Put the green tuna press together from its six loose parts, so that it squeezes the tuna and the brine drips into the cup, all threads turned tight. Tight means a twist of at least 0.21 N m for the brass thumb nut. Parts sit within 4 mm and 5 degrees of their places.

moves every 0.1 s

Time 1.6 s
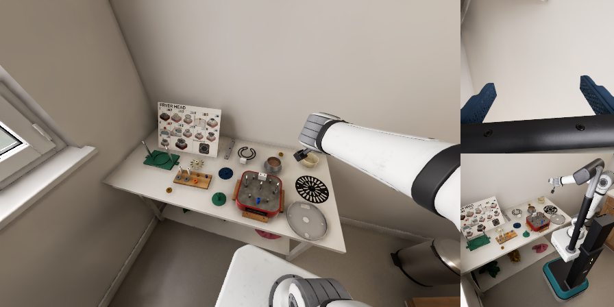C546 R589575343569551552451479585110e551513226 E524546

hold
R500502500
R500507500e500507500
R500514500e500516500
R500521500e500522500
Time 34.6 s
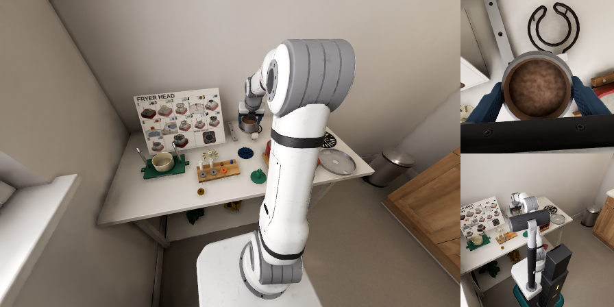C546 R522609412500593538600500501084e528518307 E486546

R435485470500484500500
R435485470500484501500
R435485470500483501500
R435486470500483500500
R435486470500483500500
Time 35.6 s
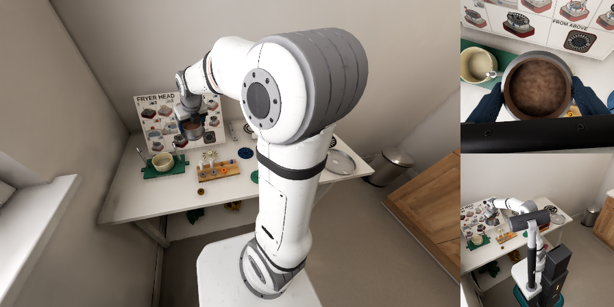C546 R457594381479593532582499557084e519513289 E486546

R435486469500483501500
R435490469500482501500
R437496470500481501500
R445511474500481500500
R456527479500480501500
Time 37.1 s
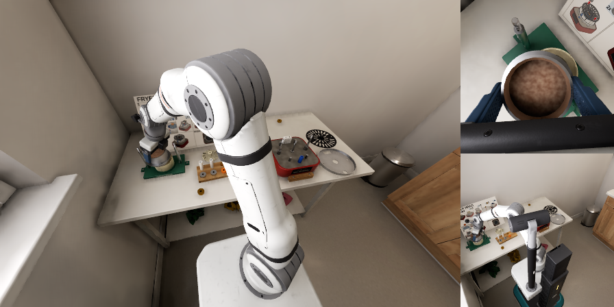C546 R420617366465593515538500592084e500520299 E486546

R496509522
R497509517
R499509509
R500510504
R500512501
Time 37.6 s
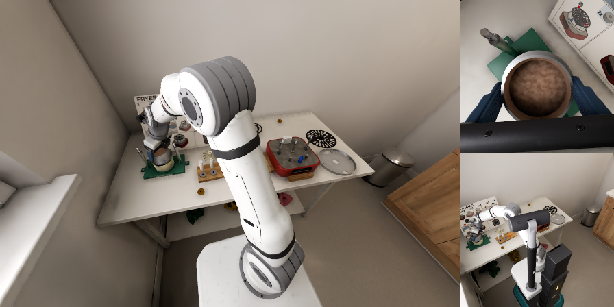C546 R419623372465593515538500592084e496523305 E486546

R500511499
R500511499
R500511500
R500507500
hold
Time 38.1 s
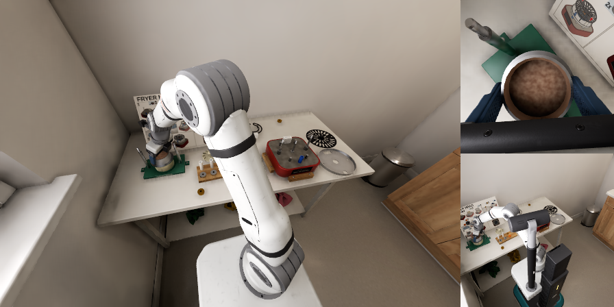C546 R419628372465593515538500592084e494525307 E486546

R501499499
hold
hold
R500500500500500500511
hold
hold
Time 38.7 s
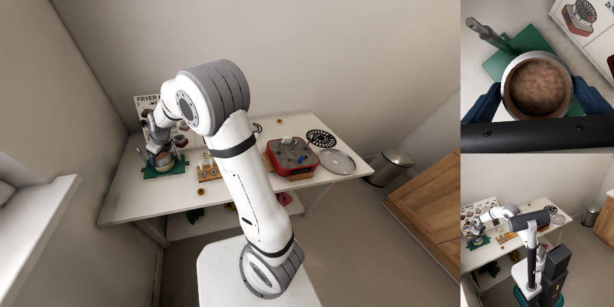C546 R419628372465593515538500592095e494525307 E486546

hold
hold
hold
R500487500
R501475497500503500500
R505470483500512500500
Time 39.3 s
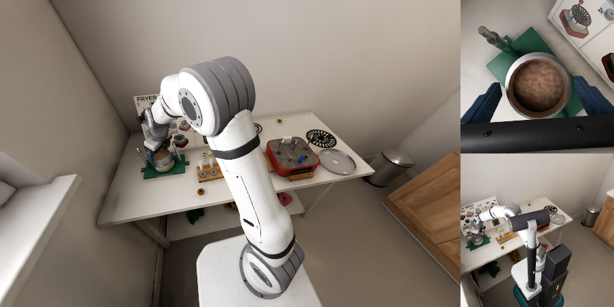C546 R419622371466593516541500591095e496524305 E486546

R512476468499522500500
R529486463499527500500
R547495469499529500460
R561501482498528499460
R567502491498526499460
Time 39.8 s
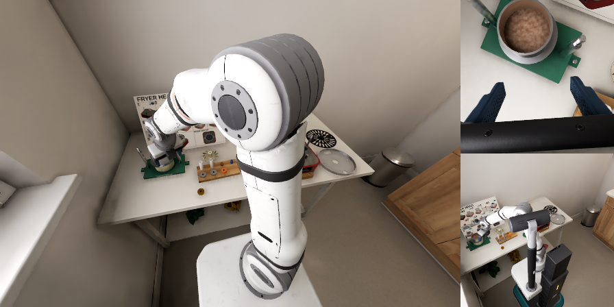C546 R440617357476593528578501562080e510515289 E486546

R570502496498525499461
R570501497498526499500
R570501497498526499500
R570502497499526499500
R571502496499526499500
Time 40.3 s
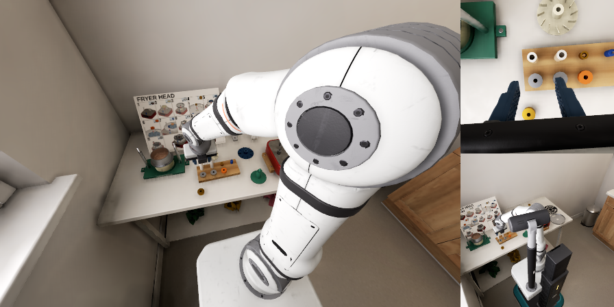C546 R475618355490594533597502522046e526511276 E486546

R571502496499526499500
R571502496498526499500
R571502496498526499500
R571502496499524499500
R570503496499523499500
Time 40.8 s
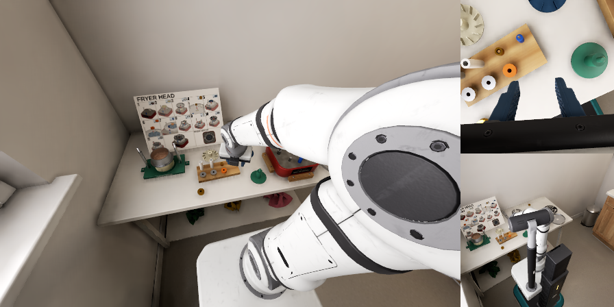C546 R511619353504594533598503479046e533511263 E486546

R567507497498523499500
R560511498498524498500
R544514500498522498500
R527514502499519499500
R512510503500511499500
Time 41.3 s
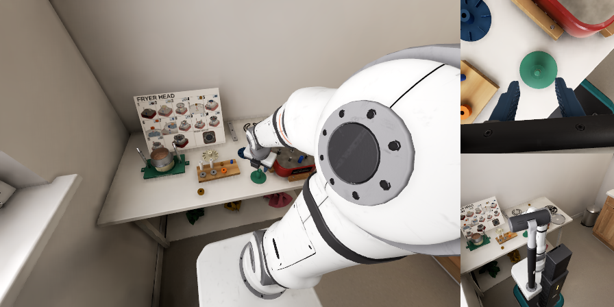C546 R533625353516595526584501445046e531511265 E486546

hold
R501500500500501499500
hold
R500500500
R499502500
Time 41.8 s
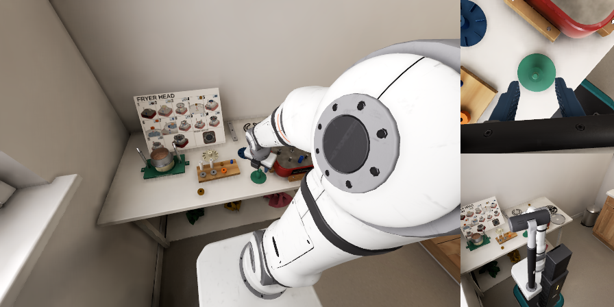C546 R534626353517595526583500444046e530511266 E486546

R500511502
R500521504
R501526506
R502525506
R504523505
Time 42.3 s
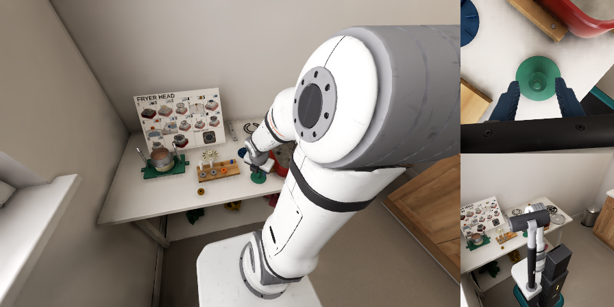C546 R534636355517595526583500444046e529511277 E486546

R504519505
R502511503
hold
R500500500
R500500500500500500468
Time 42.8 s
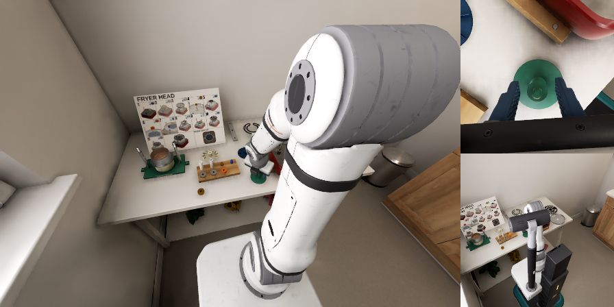C546 R535641357517595526583500444046e529512284 E486546

hold
hold
hold
hold
hold
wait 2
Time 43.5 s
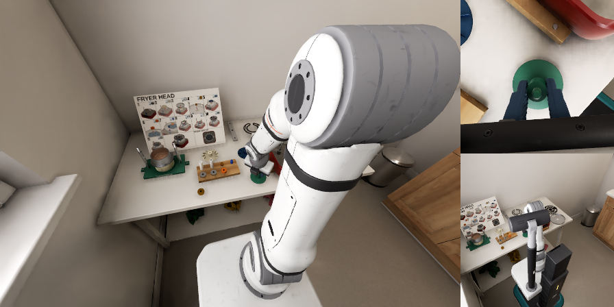C546 R535641356517595526583500444023e529512284 E486546

R500487500500498500500
R498473499500494500500
R489462496500488500500
R478461492500483500500
R464467487500481500500
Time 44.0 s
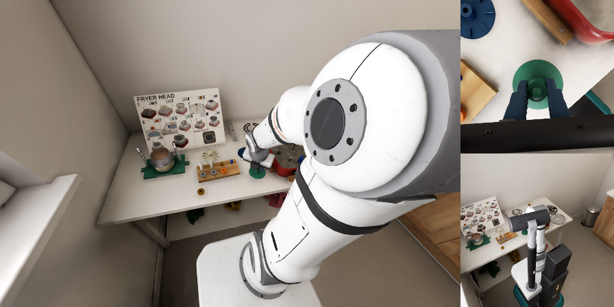C546 R531628355514595528590500457023e530511269 E486546

R453477482500480501500
R451487482499481501500
R454492484499481501500
R458494488499481501500
R458494492500480501500
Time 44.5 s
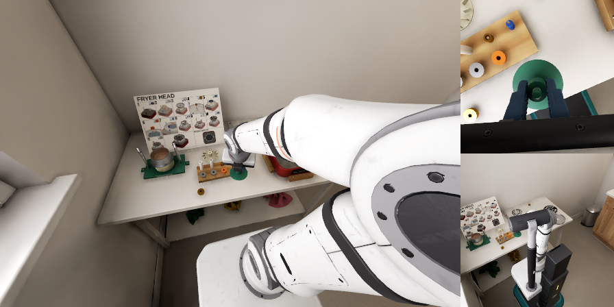C546 R508620347503595531599500489023e535512258 E486546

R456494496500480500500
R452495500500480500500
R447495503500480501500
R443494506500479501500
R438493509500479501500
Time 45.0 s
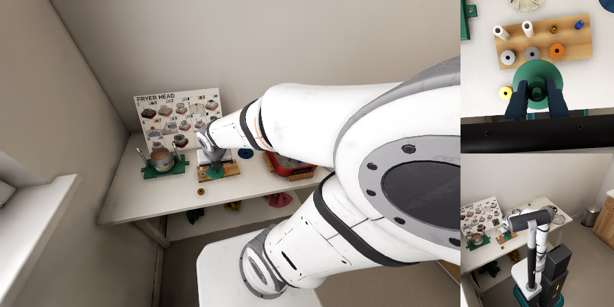C546 R484617347492595530597500524023e534511266 E486546

R435493512500480500500
R432494515500481500500
R431494517500481501500
R431493519500482501500
R433493520500483501500
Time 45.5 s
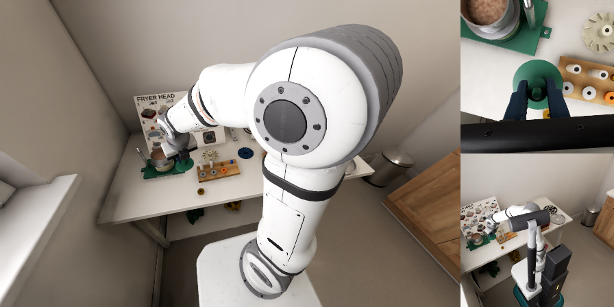C546 R450613354483595526583500555023e518513282 E486546

R434494521500484501500
R438495521500485501500
R450496517500488501500
R465498512500491500500
R481499507
